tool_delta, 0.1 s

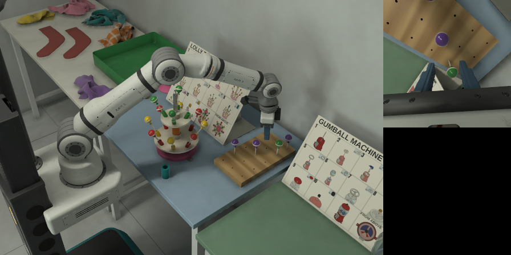R 288 1040 1234, 9 99 7, 19 -8 98, 43. Base. Camera 1191, 0 64 77, 100 0 0

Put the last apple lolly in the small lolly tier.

R463508518504499498500
